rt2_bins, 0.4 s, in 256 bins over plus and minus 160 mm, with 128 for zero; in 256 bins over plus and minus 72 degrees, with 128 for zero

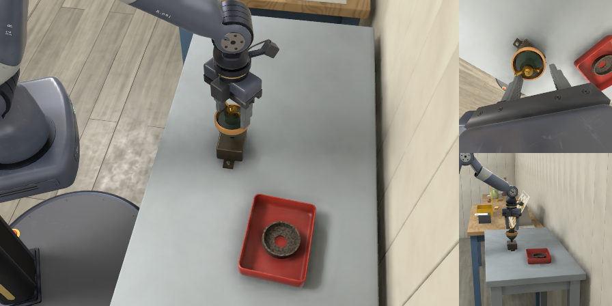R 510 -98 140, 1 -1 -100, 53 -85 1, 58. Camera 339 -721 904, 15 56 -81, 96 -26 -1

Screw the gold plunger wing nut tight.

0 136 138 127 128 128 136 143
